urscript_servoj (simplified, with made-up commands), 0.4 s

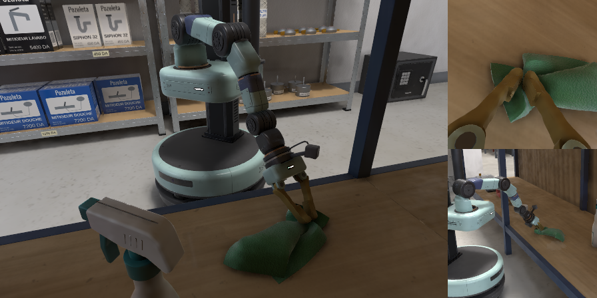R joints -63 86 68 0 -19 0, 282 437 29, 32 62 -72, 89 -45 1, 2. Torso joints 240. Camera 749 532 418, -76 -47 -45, -51 86 -4
servoj([-1.0995, 1.5093, 1.1861, -0.0022, -0.3240, -0.0078])
rq_move(250)
set_torso([0.240])

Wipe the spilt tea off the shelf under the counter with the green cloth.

servoj([-1.1026, 1.4873, 1.2191, 0.0079, -0.3344, -0.0149])
rq_move(80)
